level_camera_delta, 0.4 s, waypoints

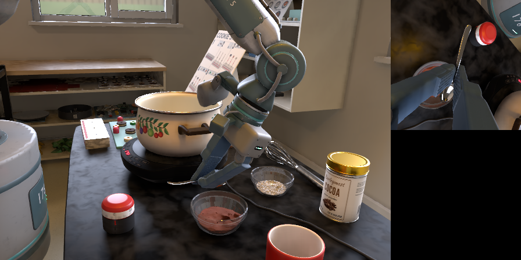R 18 287 558, -47 88 8, -50 -34 80, 3. Base. Camera 397, 1 32 95, 100 -2 0

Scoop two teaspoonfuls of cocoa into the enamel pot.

R499501499496500505497 B500500500
